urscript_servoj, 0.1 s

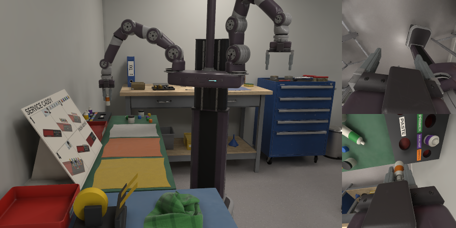R joints 78 50 9 92 0 29 -105, 152 -617 123, 0 1 -100, 46 -89 -1, 27. L joints 57 -9 16 123 0 50 -57, 201 403 355, 0 1 -100, -1 -100 -1, 94. Torso joints 841. Base. Camera 1664 392 431, -91 -34 -22, -35 94 1
servoj([1.3571, 0.8766, 0.1596, 1.5983, -0.0062, 0.5122, -1.8344]) # right
rq_move(182) # right
servoj([0.9862, -0.1628, 0.2748, 2.1548, -0.0060, 0.8712, -0.9913]) # left
rq_move(0) # left
set_torso([0.841])
set_base([0.000, 0.000, 0.0000])

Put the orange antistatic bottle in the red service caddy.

servoj([1.3393, 0.9732, 0.1063, 1.4454, -0.0028, 0.6162, -1.8194]) # right
rq_move(195) # right
servoj([0.9856, -0.1632, 0.2749, 2.1552, -0.0069, 0.8705, -0.9901]) # left
set_base([0.000, 0.000, 0.0002])
